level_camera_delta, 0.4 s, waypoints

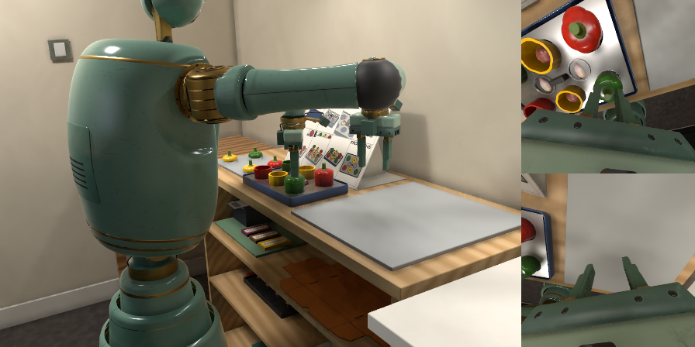R 259 312 1133, -1 100 0, 81 0 -58, 51. L 74 359 1275, -1 100 1, -12 1 -99, 26. Base. Camera 1244, -2 27 96, 100 6 0

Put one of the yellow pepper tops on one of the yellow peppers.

R500500500501500500500 L500488501500499500501 B500499500
